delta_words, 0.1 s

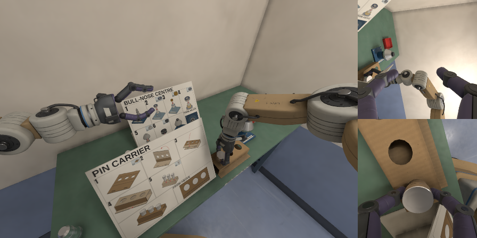R 200 547 344, 0 100 0, 12 0 -99, 34, tips 0 -25 146, 0 26 146. L -93 227 347, 84 7 54, 8 -100 -1, 64, tips 0 40 146, 0 -40 146. Base. Head 3 41. Camera 611, 0 66 75, 100 0 0

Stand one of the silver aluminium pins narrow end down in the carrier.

R right 0 open 6t500496500i500504500 L left 21 down 10 away 1 cw 3 tipleft 9 open 1t500500500i500500500 B500500500
